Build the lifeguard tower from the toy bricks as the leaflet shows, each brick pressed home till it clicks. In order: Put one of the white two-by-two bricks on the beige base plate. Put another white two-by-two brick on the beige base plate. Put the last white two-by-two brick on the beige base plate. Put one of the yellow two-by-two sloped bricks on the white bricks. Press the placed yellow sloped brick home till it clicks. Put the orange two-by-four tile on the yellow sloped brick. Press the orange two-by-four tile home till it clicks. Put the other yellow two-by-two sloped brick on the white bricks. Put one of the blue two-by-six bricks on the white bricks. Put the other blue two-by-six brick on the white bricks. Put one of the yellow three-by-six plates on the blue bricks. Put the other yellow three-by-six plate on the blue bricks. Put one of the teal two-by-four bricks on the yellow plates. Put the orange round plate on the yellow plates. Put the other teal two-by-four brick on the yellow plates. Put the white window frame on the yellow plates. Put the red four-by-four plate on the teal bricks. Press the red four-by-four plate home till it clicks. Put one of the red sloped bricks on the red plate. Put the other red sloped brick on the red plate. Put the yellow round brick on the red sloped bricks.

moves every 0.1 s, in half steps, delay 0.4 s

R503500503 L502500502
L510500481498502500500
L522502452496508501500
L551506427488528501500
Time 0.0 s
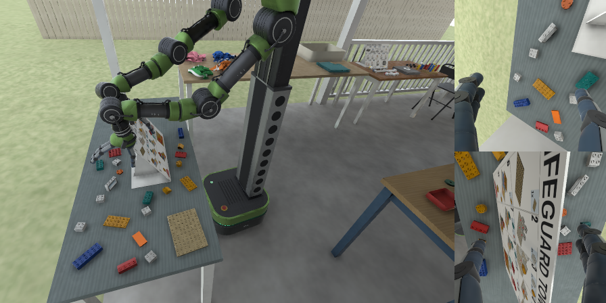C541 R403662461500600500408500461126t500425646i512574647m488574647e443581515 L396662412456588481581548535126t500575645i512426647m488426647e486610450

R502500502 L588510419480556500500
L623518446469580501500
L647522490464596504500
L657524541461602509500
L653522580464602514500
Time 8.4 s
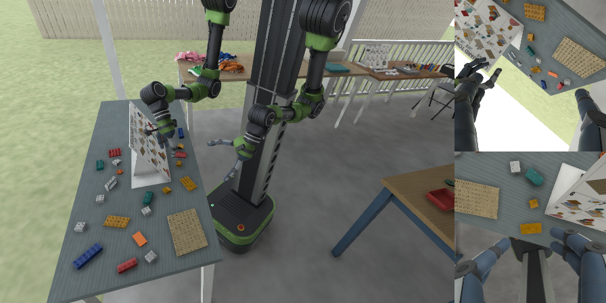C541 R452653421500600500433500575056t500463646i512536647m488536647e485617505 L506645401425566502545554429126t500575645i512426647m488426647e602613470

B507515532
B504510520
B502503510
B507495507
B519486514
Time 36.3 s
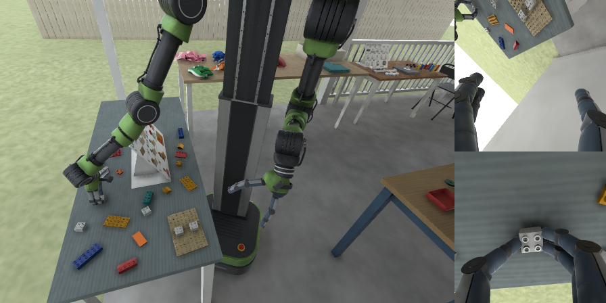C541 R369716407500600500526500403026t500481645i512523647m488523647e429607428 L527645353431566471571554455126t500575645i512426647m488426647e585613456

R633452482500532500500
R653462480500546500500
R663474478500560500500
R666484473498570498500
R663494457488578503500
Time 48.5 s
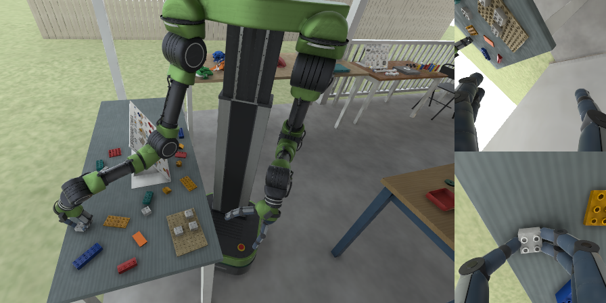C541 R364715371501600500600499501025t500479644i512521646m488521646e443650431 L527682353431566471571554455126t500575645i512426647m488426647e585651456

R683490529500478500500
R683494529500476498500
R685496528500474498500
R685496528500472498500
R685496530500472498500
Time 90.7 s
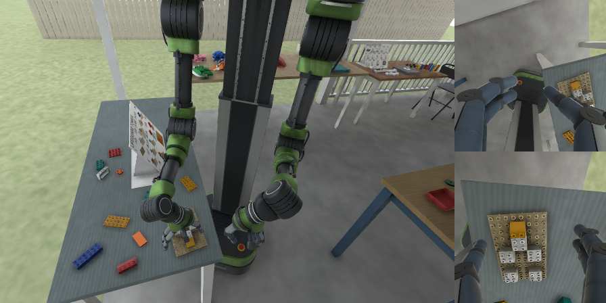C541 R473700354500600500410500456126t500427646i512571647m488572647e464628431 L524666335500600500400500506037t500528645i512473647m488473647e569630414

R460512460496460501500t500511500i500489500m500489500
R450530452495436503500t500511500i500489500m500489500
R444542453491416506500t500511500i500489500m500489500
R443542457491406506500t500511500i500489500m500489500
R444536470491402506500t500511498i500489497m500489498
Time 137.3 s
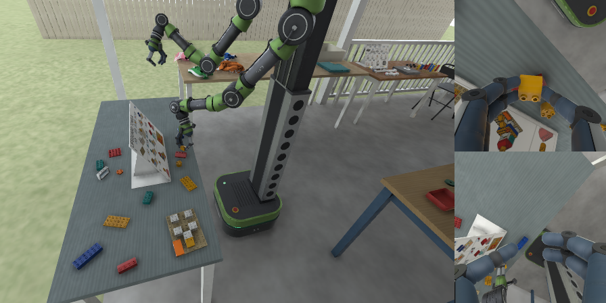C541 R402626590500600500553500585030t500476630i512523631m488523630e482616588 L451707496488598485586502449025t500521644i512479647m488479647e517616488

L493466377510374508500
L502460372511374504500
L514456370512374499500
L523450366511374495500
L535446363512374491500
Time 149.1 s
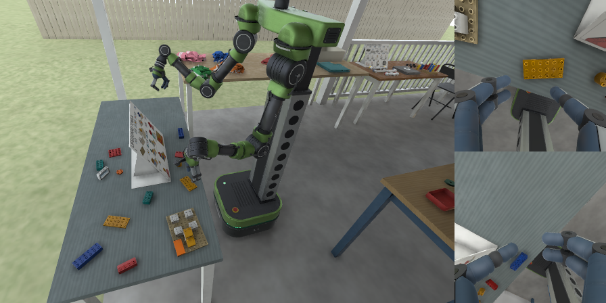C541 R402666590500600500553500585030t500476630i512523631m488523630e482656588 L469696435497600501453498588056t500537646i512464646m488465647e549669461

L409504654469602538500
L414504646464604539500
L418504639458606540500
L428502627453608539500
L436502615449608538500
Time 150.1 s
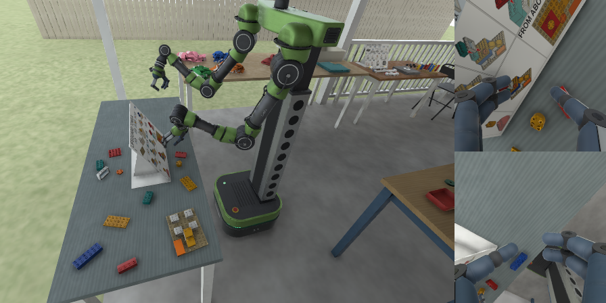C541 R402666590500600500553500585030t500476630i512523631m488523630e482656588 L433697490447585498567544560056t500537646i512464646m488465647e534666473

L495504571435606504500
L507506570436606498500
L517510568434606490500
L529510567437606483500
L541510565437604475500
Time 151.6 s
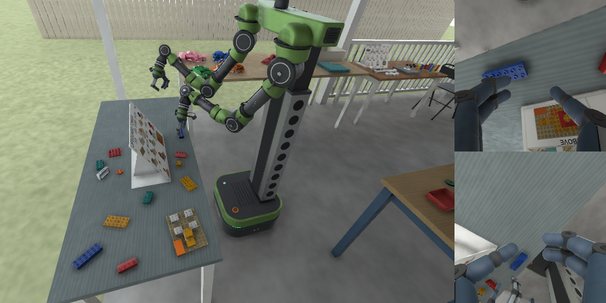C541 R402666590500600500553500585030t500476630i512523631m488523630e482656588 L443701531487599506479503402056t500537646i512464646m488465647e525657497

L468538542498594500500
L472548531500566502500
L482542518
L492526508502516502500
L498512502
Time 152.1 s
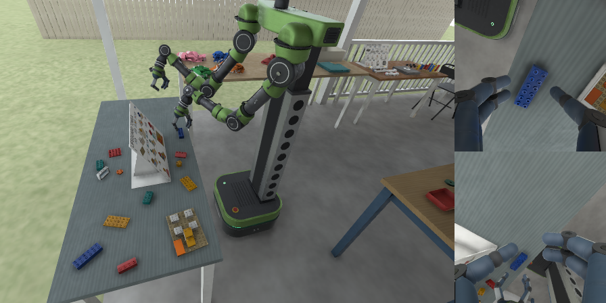C541 R402666590500600500553500585030t500476630i512523631m488523630e482656588 L442704541500600500415500447056t500537646i512464646m488465647e526657499

hold
hold
hold
hold
hold
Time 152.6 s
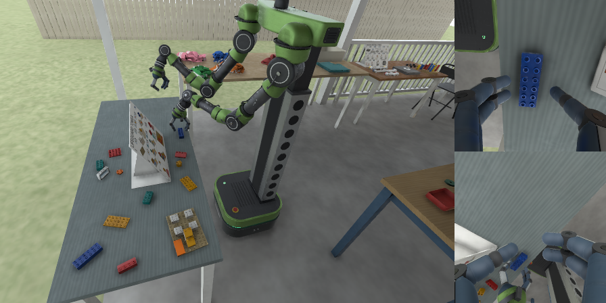C541 R402666590500600500553500585030t500476630i512523631m488523630e482656588 L438710545500600500404500474056t500537646i512464646m488465647e525657499

hold
L502500498
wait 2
L504512499t500495500i500505500m500505500
L506524499
L506532499t500495500m500505500
L504532499t500494500i500505500m500505500
L504526499t500494500i500505500m500505500
L502518500t500494500i500505500m500505500
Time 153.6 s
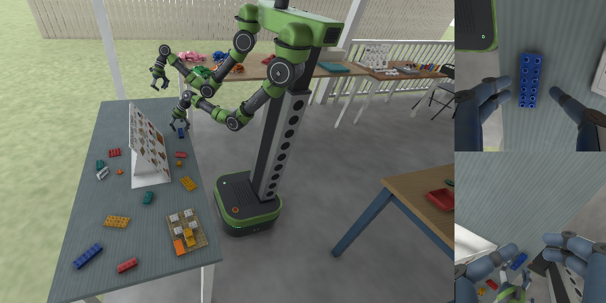C541 R402666590500600500553500585030t500476630i512523631m488523630e482656588 L438711545500600500404500474051t500535646i512466646m488467647e525657499

Lt500494500i500505500m500505500
Lt500494500i500504500m500505500
L502502500t500494500i500504500m500505500
Lt500494500i500504500m500505500
Lt500499499i500501500m500500499
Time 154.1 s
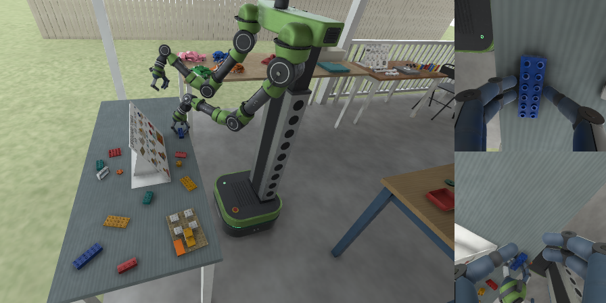C541 R402666590500600500553500585030t500476630i512523631m488523630e482656588 L439716545500600500404500474036t500527646i512473646m488474647e526657499

Lt500487495i500509498m500510497
Lt500475488i500518494m500520493
L504496499t500467482i500526489m500527489
L509476494500496500500m500527489
L516454488500488500500t500470484
L524450478500458500500t500471485m500528489
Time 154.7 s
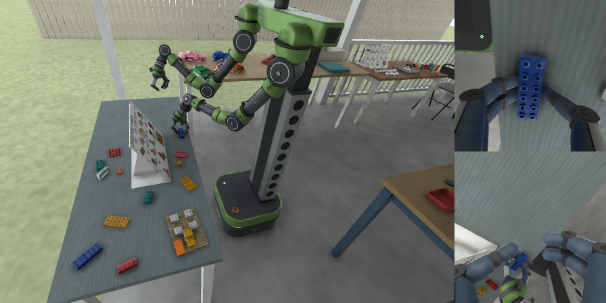C541 R402666590500600500553500585030t500476630i512523631m488523630e482656588 L439716545500600500404500474027t500522646i512477647m488477647e526657499

L532458468500424500500
L534472460500398500500
L535482453500384500500
L534486449500378500500
L525490447502378502500
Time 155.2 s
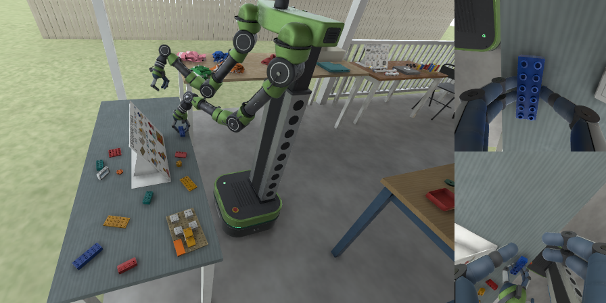C541 R402666590500600500553500585030t500476630i512523631m488523630e482656588 L441711544500600500405500468025t500519644i512477646m488477646e527658498

L494492454513382511500
L459496462524388525500
L433496466537392535500
L424496464544394539500
L431494458549394536500
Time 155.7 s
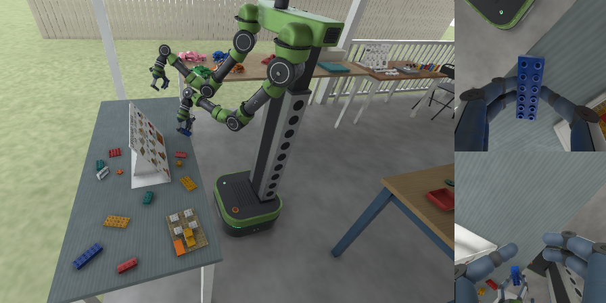C541 R402666590500600500553500585030t500476630i512523631m488523630e482656588 L447707535499600502451501413025t500519644i512477646m488477646e525657499

L443494455552394531500
L455492453554392523500
L466490450557392516500
L476490448558392510500
L490490445558392503500
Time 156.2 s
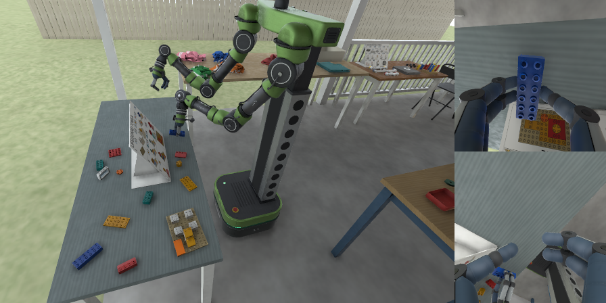C541 R402666590500600500553500585030t500476630i512523631m488523630e482656588 L435706529473595516520521404025t500519644i512477646m488477646e522657495

L501490442556392496500
L513488438555392488500t500471486i500527488m500528488
L524490433553392480500
L535490427554392474500
L548490420551392470500
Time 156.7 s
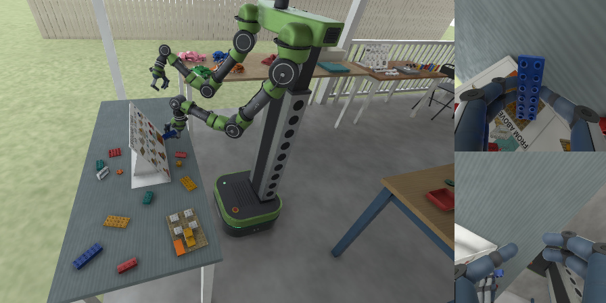C541 R402666590500600500553500585030t500476630i512523631m488523630e482656588 L428704520449584520570554454025t500519644i512477646m488477646e524660486

L558490411549394464500
L572490400545394461500
L582490389542394458500
L594490379536396457500
L600490371531398456500
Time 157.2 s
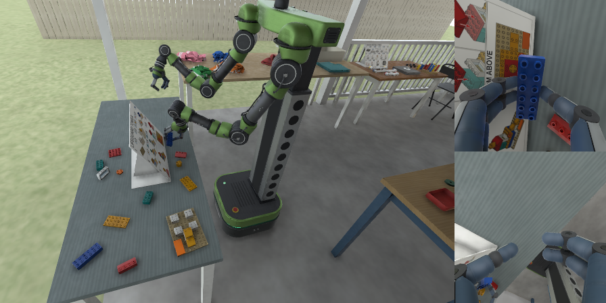C541 R402666590500600500553500585030t500476630i512523631m488523630e482656588 L431702507448584511582547532025t500519644i512477646m488477646e529664477

L606492368525400457500
L610494367519404459500
L612496368514406462500
L612498370508406463500
L605500372507402466500
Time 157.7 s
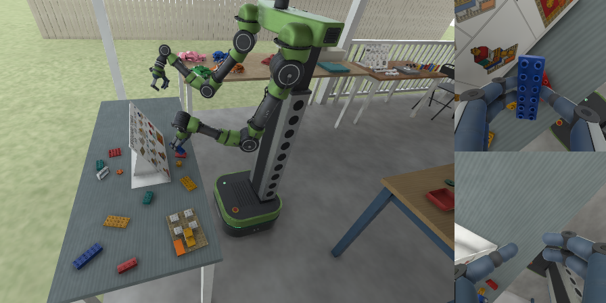C541 R402666590500600500553500585030t500476630i512523631m488523630e482656588 L447700485467594504545512588025t500519644i512477646m488477646e541668469

L591500375504396470500
L567498376503390479500
L546498375501384487500
L526496371499380494500
L517498365498378498500t500472487
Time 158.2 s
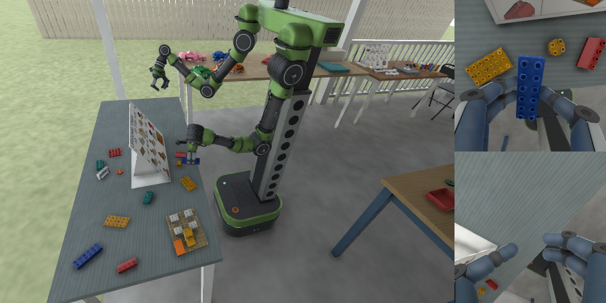C541 R402666590500600500553500585030t500476630i512523631m488523630e482656588 L468699459491600501483498599025t500519644i512477646m488477646e554670467

L509498359498378498500
L506498351498378500500
L501500342496378501500
L498502334496382501500
L495508329496398499500
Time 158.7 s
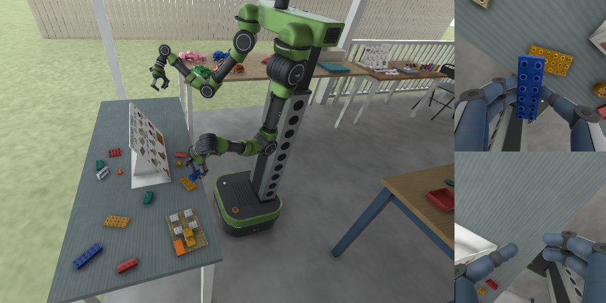C541 R402666590500600500553500585030t500476630i512523631m488523630e482656588 L478698435500600501419500559025t500519644i512477646m488477646e560671467

L491512332496420499500
L490520353496446499500
L490526383496468499500
L494524428496484499500
L498516462
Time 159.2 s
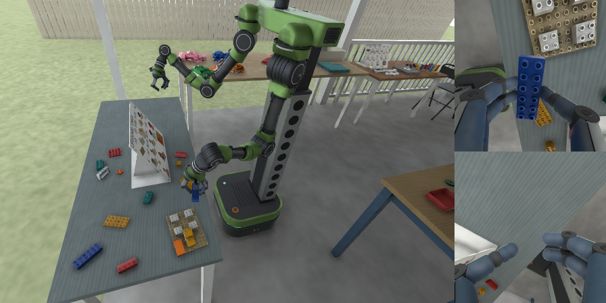C541 R402666590500600500553500585030t500476630i512523631m488523630e482656588 L478698405500600502401500483025t500520644i512478646m488478646e555670462

hold
hold
hold
hold
hold
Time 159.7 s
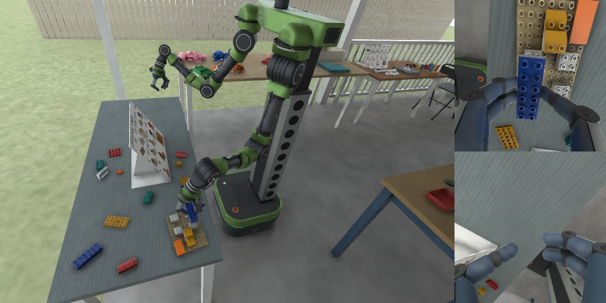C541 R402666590500600500553500585030t500476630i512523631m488523630e482656588 L476702384500600501409501459025t500520644i512478646m488478646e548668452

hold
L500508502502498498500
L500516502505496493500
L500522502
L500524500
L500524500
L500522498500498500500
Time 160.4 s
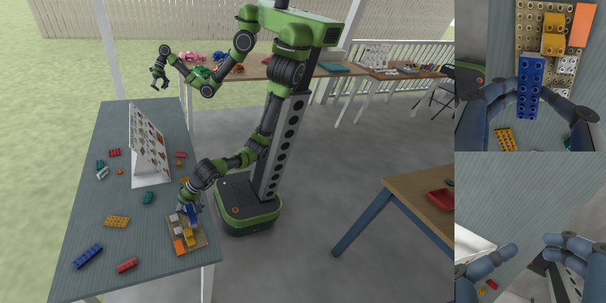C541 R402666590500600500553500585030t500476630i512523631m488523630e482656588 L476703383501600500409501459025t500520644i512478646m488478646e548667452

L500520498
L500516498
L502512500
L502510500
L502510502
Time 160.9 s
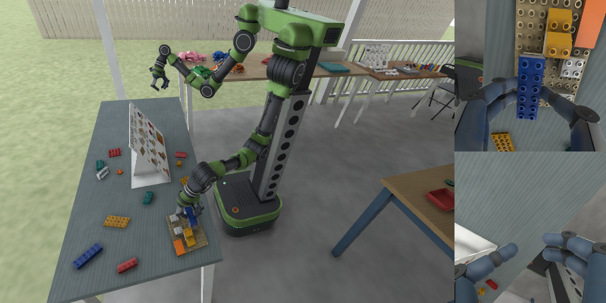C541 R402666590500600500553500585030t500476630i512523631m488523630e482656588 L475707383504600502410504458025t500520644i512478646m488478646e547667451

L502510500
L502510500
L502512500
L502520502
L502528502
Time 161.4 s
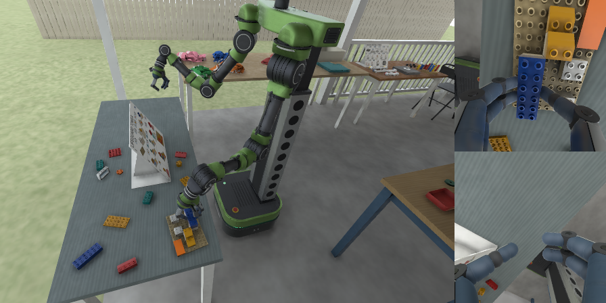C541 R402666590500600500553500585030t500476630i512523631m488523630e482656588 L475709383504600502410504457025t500520644i512478646m488478646e547667452

L502534502
L502536502t500469484i500524491m500526490
hold
hold
L504520501
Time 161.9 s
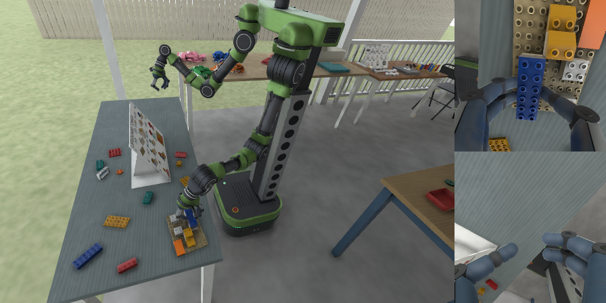C541 R402666591500600500553500585030t500476630i512523631m488523630e482656588 L475710383503600502410504457025t500519644i512478646m488478646e547667452

L504512501
L504506501
L504502501
L504502501
L502502502
hold
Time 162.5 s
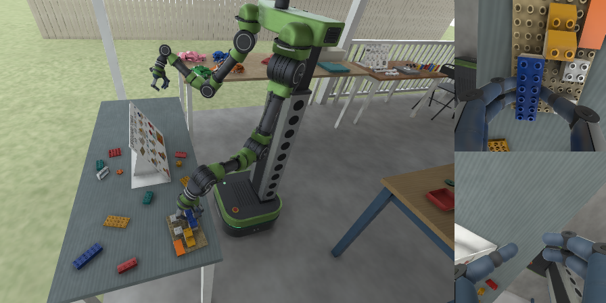C541 R402666591500600500553500585030t500476630i512523631m488523630e482656588 L475711383504600502410504457024t500518644i512477646m488477646e547667451

L502502502
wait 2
R477490509 L502500502t500484494i500513496m500514496
R449476522 L502498500t500501500i500501500m500501500
R413460534 L502492500t500501500i500499500m500499500
R391450543 L498484500t500502500i500497500m500497500
R378444548 L486464501500504500500t500502500i500496500m500496500
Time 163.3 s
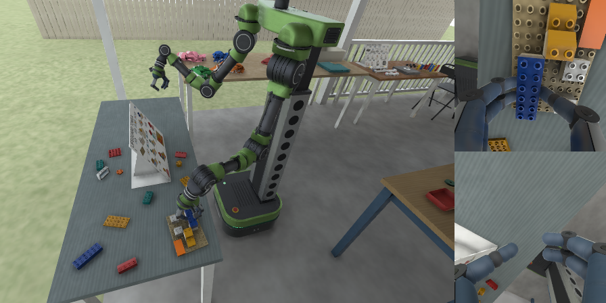C541 R402666590500600500553500585030t500476630i512523631m488523630e482656588 L475711383504600502410505457025t500519644i512477646m488477646e547667452

R376442550 L464448504500510500500t500509500i500492500m500492500
R389448545 L424452507498534502500t500514501i500489500m500490500
R408456537 L387470509498560502500i500493500m500493500
R442472523 L361488511499586504500t500507501
R470484513 L351500511499602504500t500503500
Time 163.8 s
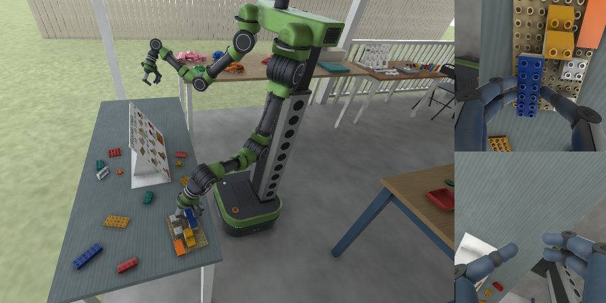C541 R386659596501600500553500585030t500476630i512523631m488523630e468645592 L475708383504600502410504457032t500522644i512473646m488473646e547667451

L347504512501610506500
L347506514502610508500t500501500
L357504513502592508500
L377504511501570506500
L418502508501542504500
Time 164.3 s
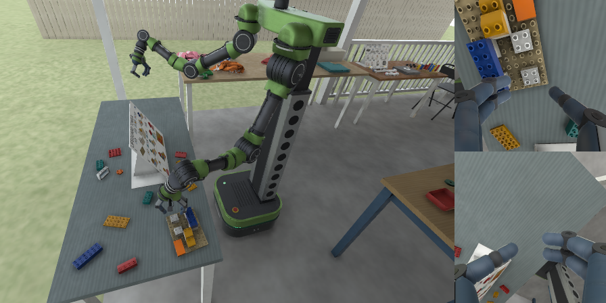C541 R370651603501600500553500585030t500476630i512523631m488523630e455629597 L454703385504600500400504495054t500536645i512464646m488465646e533661442

L456502506
hold
hold
L500500500
hold
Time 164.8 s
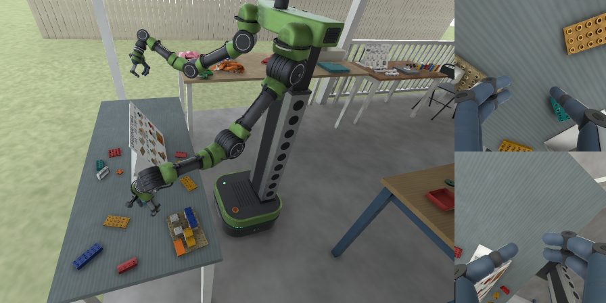C541 R369651603500600500553500585030t500476630i512523631m488523630e455629597 L428704387501600500414501551055t500537645i512464646m488465646e512644430

hold
hold
R500500502
hold
hold
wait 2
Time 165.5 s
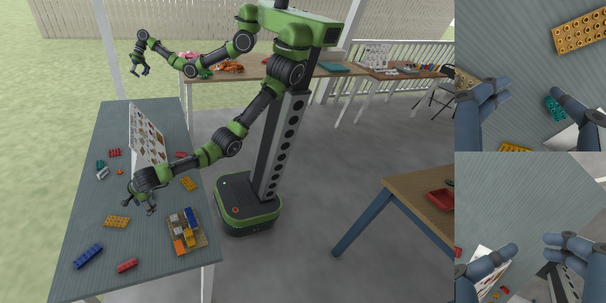C541 R369651603500600500553500585030t500476630i512523631m488523630e455629597 L426704387500600500416500554055t500537645i512464646m488465646e510641429

B502502500
B509506499
B518512499
B528519498
B537525498
B544529498
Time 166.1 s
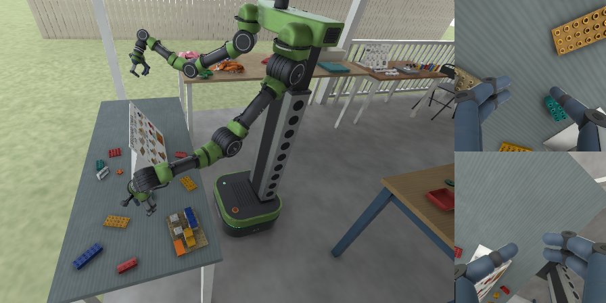C541 R369651603500600500553500585030t500476630i512523631m488523630e455629597 L426703387500600500416500554055t500537645i512464646m488465646e510641429

B548532498
B550534497
B550535497
B549533497
B546531498
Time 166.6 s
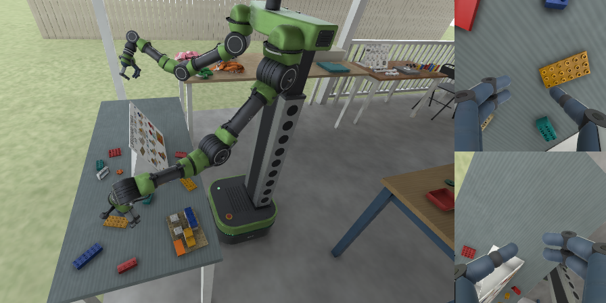C541 R356651587500600500553500585030t500476630i512523631m488523630e444628583 L411704371500600500416500554055t500537645i512464646m488465646e498641415

B540527498
B532522498
B524516498
B514510499
hold
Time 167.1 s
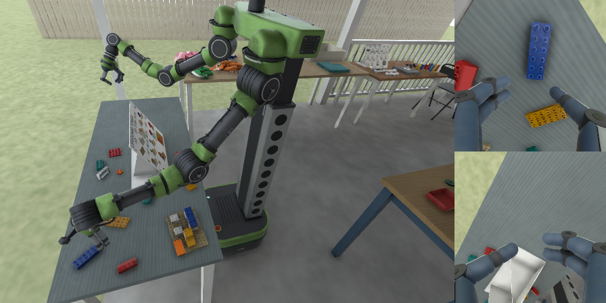C541 R338651565500600500554500584030t500476630i512523631m488523630e425629560 L391704348500600500417500555055t500537645i512464646m488465646e478641391

hold
hold
hold
hold
hold
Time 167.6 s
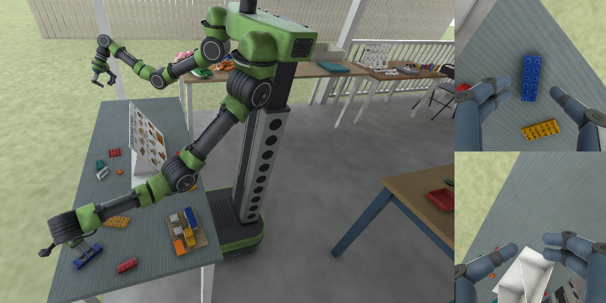C541 R332651558500600500554500584030t500476630i512523631m488523630e418629550 L384704341500600500417500555055t500537645i512464646m488465646e469642381

hold
hold
hold
hold
L503524503
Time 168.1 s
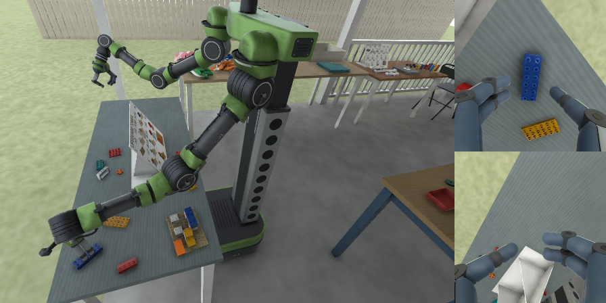C541 R332651558500600500554500584030t500476630i512523631m488523630e418629550 L384704341500600500417500555055t500537645i512464646m488465646e469641381

L506544507500502500500
L506548507
L503536505
hold
L502508502
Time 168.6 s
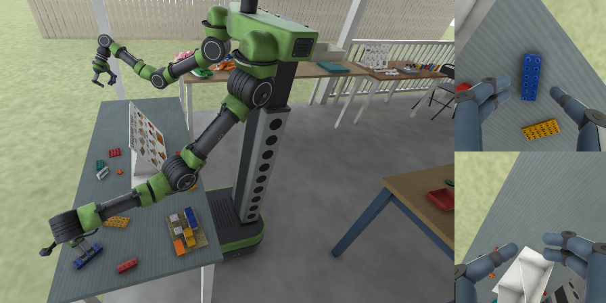C541 R332651558500600500554500584030t500476630i512523631m488523630e418629550 L384705341500600500417500555055t500537645i512464646m488465646e469641381

hold
hold
hold
L502512500t500496500i500504500m500504500
L502524500t500495500i500505500m500505500
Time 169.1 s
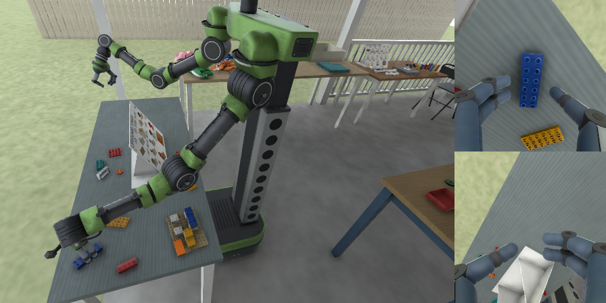C541 R332651558500600500554500584030t500476630i512523631m488523630e418629550 L385710342500600500417500556055t500537645i512464646m488465646e469641382

L502532500t500495500m500505500
L502532500t500495500i500504500m500505500
L502526500t500495500i500504500m500505500
L502518500t500495500i500504500m500505500
L502510500500500502500t500495500i500504500m500505500
Lt500495500i500504500m500505500
